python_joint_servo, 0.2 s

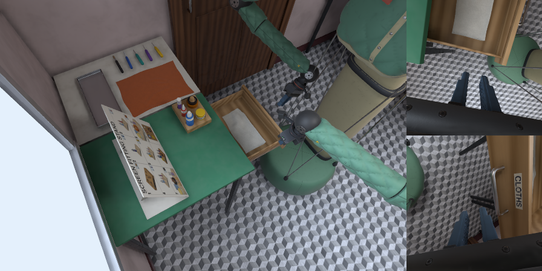R joints 31 45 -122 123 -27 -85 27, 233 -171 747, 58 0 -82, 82 1 58, 20. L joints 27 41 -69 126 42 -83 -16, 450 60 904, 1 -20 -98, -100 -1 -1, 20. Torso joints 924. Base. Camera 1007 338 1880, -24 -42 -87, -87 49 0
right.servo_j([0.537, 0.790, -2.128, 2.148, -0.463, -1.485, 0.464])
right.gripper.move(0.020)
left.servo_j([0.473, 0.723, -1.202, 2.199, 0.741, -1.457, -0.287])
left.gripper.move(0.020)
torso.move(0.924)
base.move(0.000, 0.000, 0.000)

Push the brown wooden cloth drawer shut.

right.servo_j([0.521, 0.755, -2.125, 2.042, -0.460, -1.424, 0.506])
left.servo_j([0.472, 0.787, -1.168, 2.220, 0.798, -1.401, -0.333])
